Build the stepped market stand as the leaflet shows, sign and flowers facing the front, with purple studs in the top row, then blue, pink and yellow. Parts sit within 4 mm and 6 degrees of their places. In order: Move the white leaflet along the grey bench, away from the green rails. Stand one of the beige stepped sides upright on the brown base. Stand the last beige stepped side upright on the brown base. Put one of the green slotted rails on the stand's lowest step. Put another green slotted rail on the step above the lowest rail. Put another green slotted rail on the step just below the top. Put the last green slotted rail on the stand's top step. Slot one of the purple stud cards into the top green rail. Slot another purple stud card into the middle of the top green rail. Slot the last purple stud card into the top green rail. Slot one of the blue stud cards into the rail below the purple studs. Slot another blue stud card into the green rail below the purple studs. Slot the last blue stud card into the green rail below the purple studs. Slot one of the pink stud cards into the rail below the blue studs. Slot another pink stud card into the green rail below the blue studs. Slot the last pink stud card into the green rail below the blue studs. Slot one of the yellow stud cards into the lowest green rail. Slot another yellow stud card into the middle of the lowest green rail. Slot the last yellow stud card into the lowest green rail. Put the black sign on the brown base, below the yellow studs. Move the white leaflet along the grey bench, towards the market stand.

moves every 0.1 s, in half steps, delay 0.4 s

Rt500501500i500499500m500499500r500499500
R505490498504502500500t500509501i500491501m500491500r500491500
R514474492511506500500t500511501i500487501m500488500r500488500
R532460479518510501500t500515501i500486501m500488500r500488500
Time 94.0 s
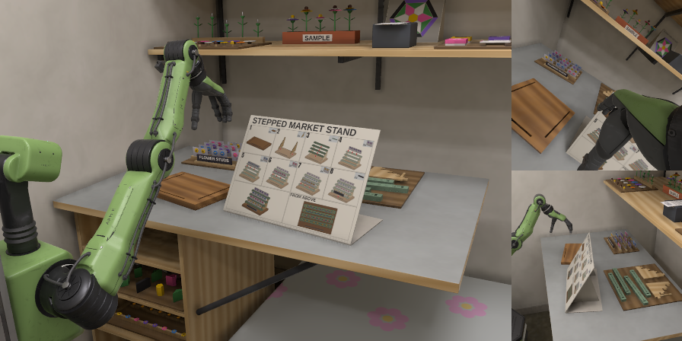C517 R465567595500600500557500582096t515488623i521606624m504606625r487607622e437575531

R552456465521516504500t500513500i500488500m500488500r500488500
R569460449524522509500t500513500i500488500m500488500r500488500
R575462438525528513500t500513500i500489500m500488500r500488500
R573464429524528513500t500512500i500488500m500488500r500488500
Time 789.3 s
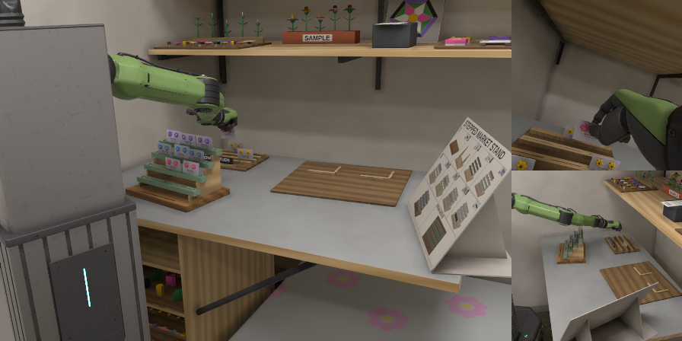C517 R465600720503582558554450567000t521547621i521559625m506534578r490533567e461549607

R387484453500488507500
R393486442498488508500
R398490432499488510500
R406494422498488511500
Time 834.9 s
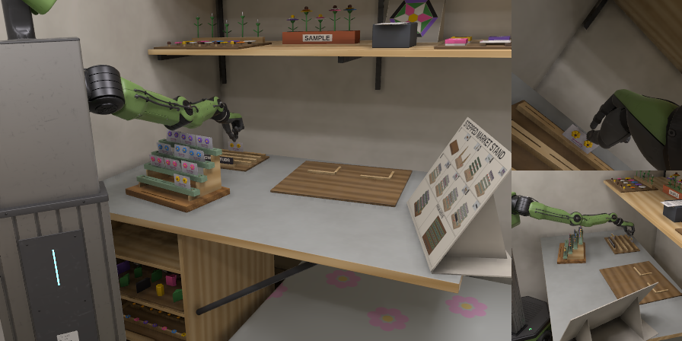C517 R476616748525594524541468585000t520537624i521557626m506534578r490533567e434570645

R498512499502500501500
R498520499503500502500
R498522499
R497516500500500503500
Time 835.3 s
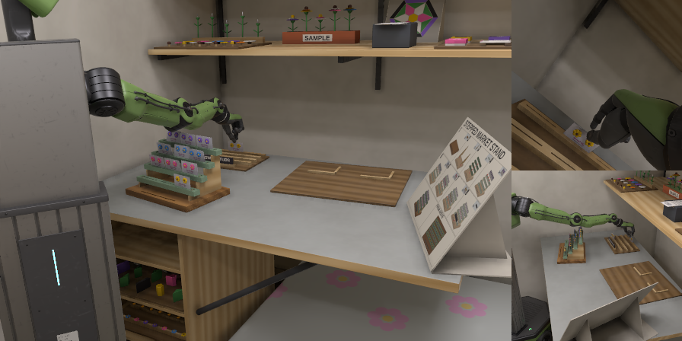C517 R476616748525594524541468585000t520537624i521557626m506534578r490533567e434571645

R497512498
R497506498500500500500
hold
hold
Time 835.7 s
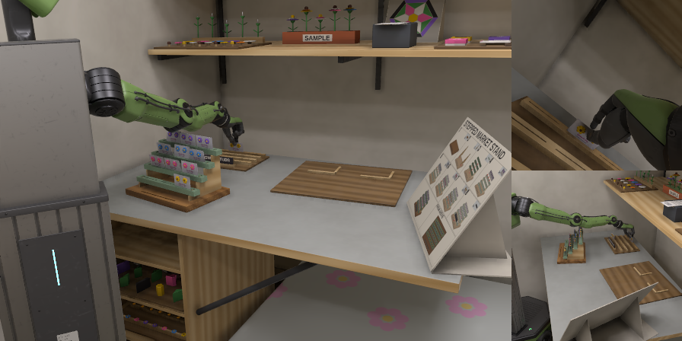C517 R476620748524594525541467585000t520537624i521557626m506534578r490533567e434571645

hold
hold
hold
hold
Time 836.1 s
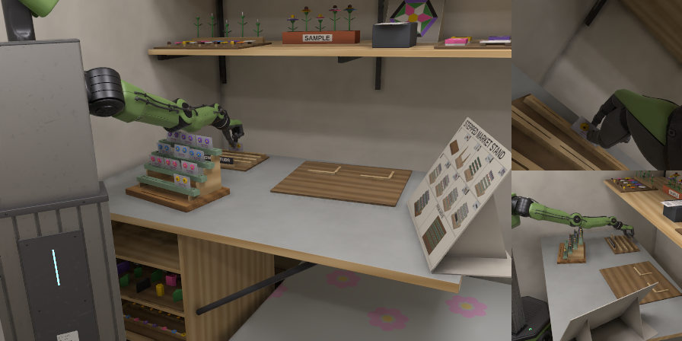C517 R475622747523594525541467585000t520537624i521557626m506534578r490533567e434571645

hold
Rt501509498
hold
Rt501508498
Rt501505498
Rt501506497
Rt501508496
Rt501508496
hold
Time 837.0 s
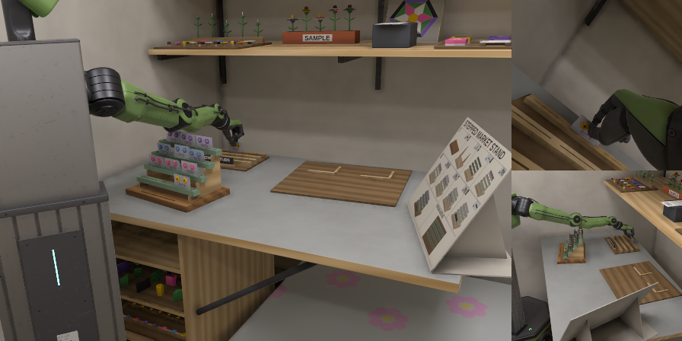C517 R475622747523594525541467585000t521544623i521558626m506534578r490533567e434571645

Rt501505498
Rt501503499
hold
hold
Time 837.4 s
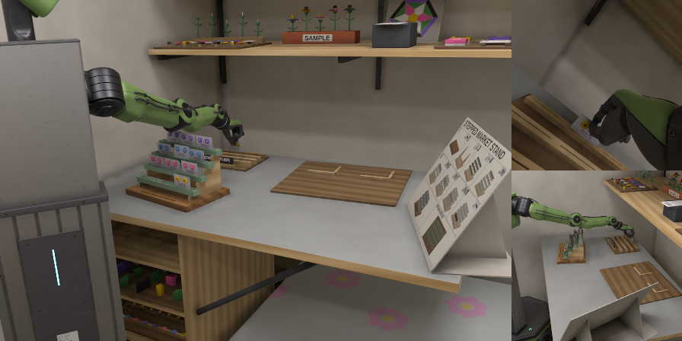C517 R475622747523594525541467585000t521548621i521560626m506534578r490533567e434571645

R497494500
R497482500e501486498
R500470500e500468500
R501468498e500464500
R500480497e500480500
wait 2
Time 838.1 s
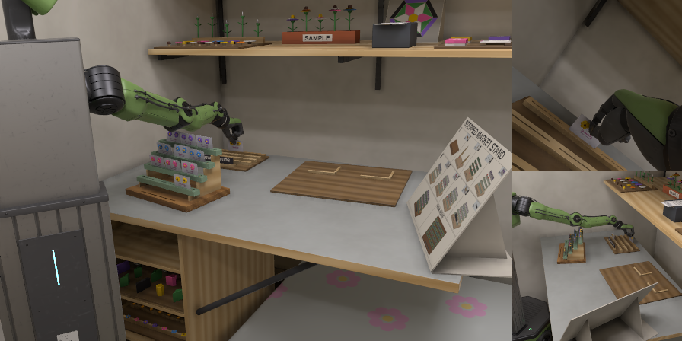C517 R475619748523594525542467585000t522548621i521560626m506534578r490533567e434570645

hold
hold
hold
R500490500e500490500
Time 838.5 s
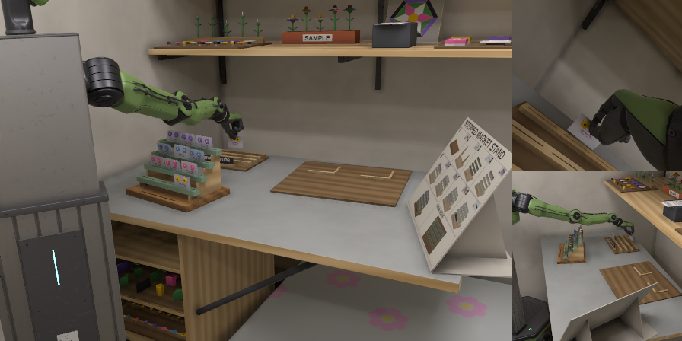C517 R475616747523594525542467585000t522548621i521560626m506534578r490533567e434565645

R500476500e500476500
R500460500e500464500
R498450499e502464497
R498448499e502462497
